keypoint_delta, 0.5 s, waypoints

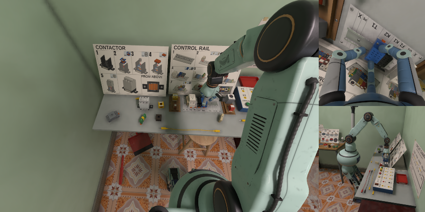R 288 631 415, 11 99 0, -99 11 3, 37, tips 0 -25 145, 26 12 146, -24 11 146. Base. Camera 673, 0 86 51, 100 0 0

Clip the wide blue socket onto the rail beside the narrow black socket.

R499514500485501500516498500t500499500i495501499m504500499 B500500500
